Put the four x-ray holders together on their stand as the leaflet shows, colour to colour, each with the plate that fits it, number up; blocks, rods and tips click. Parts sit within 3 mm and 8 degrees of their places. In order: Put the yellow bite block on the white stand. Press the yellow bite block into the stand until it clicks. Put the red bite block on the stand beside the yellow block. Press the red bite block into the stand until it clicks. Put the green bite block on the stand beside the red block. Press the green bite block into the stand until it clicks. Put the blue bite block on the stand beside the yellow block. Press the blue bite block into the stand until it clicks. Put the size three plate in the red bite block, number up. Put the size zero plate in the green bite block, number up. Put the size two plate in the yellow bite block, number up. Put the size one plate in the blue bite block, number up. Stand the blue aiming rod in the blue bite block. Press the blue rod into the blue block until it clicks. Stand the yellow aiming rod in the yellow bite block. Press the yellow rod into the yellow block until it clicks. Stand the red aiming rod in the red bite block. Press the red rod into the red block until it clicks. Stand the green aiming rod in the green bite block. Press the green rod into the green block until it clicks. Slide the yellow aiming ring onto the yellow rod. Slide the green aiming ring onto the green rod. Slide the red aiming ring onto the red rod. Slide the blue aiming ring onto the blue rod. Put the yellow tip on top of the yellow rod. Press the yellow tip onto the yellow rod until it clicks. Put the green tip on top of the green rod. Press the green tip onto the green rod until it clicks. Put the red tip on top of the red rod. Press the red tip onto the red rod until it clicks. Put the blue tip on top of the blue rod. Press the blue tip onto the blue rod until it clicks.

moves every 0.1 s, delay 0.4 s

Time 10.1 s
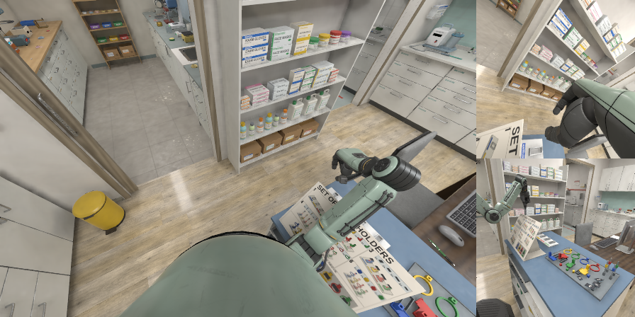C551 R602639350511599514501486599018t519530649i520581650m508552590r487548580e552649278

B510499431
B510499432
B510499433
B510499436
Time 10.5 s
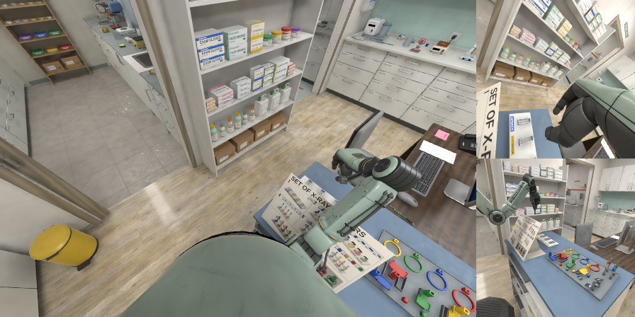C551 R602639350511599514501486599018t519530649i520581650m508552590r487548580e552649278

B509500439
B508500442
B508500445
B508500449
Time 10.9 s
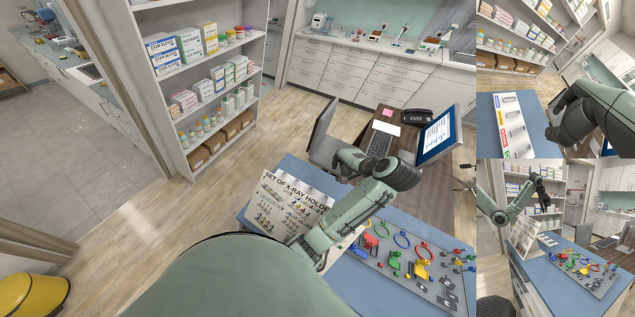C551 R602639350510599514501486599018t519530649i520581650m508552590r487548580e552649278

B507500453
R499500501 B506500458
B505500463
B505500468
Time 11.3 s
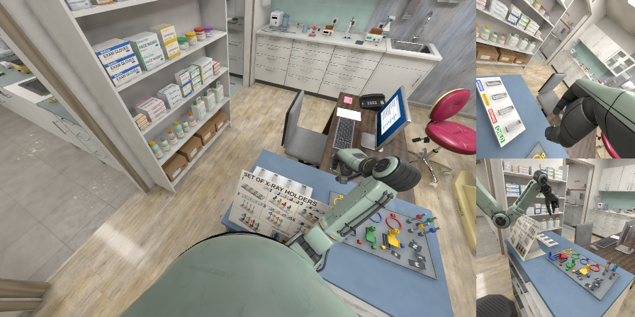C551 R602639350510599514501486599018t519530649i520581650m508552590r487548580e552649278

B504500474
B503500480
R499500501 B502500486
B501500492
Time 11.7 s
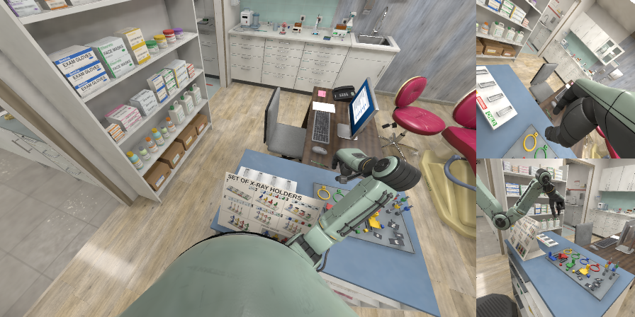C551 R602639350510599514501486599018t519530649i520581650m508552590r487548580e552649278

hold
hold
hold
R506497500499505501500 B500500500
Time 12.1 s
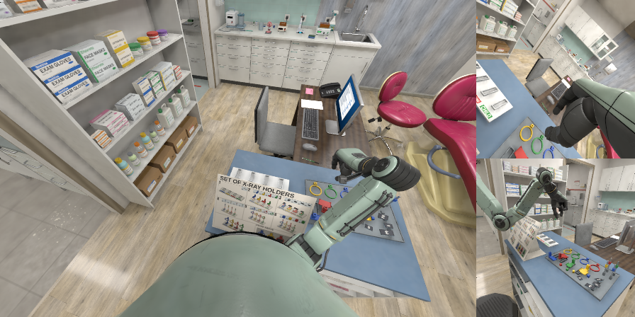C551 R602639351510599514501486599018t519530649i520581650m508552590r487548580e552649278

R514495499499510501500
R525499498499518502500
R535505496498526504500
R541510496497531504500
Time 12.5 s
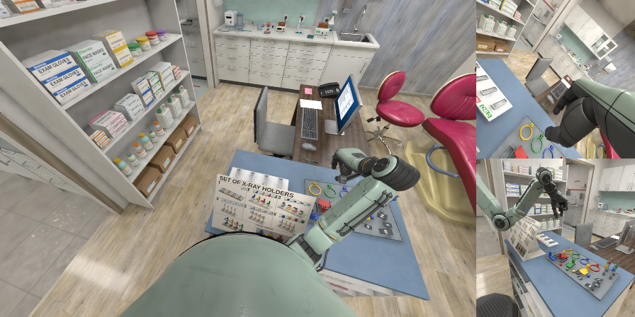C551 R603639351510599513504487599018t519530649i520581650m508552590r486548580e553648279

R544514496498532504500
R544517496499533504500
R544519495499533504500
R544522495500533504500
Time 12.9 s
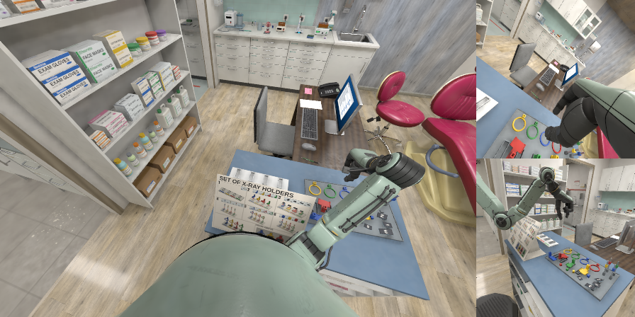C551 R617641349508599506539491592018t519530649i520581650m508552590r487548580e555646280

R543524495500532504500
R542527494501532504500
R541530495502532503500
R539534495502530502500
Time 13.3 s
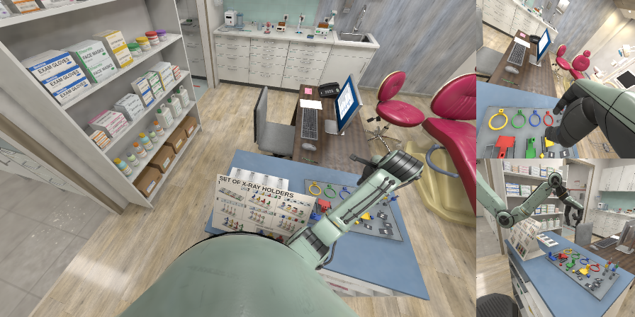C551 R636649347501600502578497562018t519530649i520581650m508552590r487548580e558643283

R537536495502528502500
R532538496502525502500
R526539496502522501500
R521540497502518500500
